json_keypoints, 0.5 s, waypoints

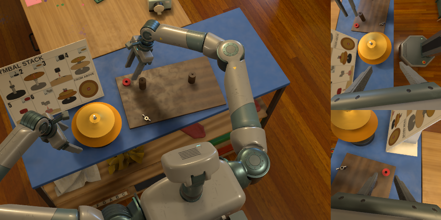R 738 -68 94, 0 38 -93, 100 0 0, 61. L 483 276 202, 6 -34 -94, -99 -17 0, 100. Base. Camera -245 254 1719, 41 -21 -89, -41 -91 2
{"right": {"points": [738.7, -113.4, 205.6, 697.7, -68.5, 94.5, 778.7, -68.2, 94.3]}, "left": {"points": [475.7, 317.1, 314.3, 423.8, 266.2, 201.4, 542.6, 286.5, 202.0]}, "base": [0.0, 0.0, 0.000]}

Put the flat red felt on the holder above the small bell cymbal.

{"right": {"points": [739.3, -87.8, 140.9, 698.2, -42.9, 29.8, 779.3, -42.6, 29.6]}, "left": {"points": [475.5, 316.8, 314.3, 423.7, 265.9, 201.4, 542.4, 286.1, 202.0]}, "base": [-0.1, 0.0, 0.000]}
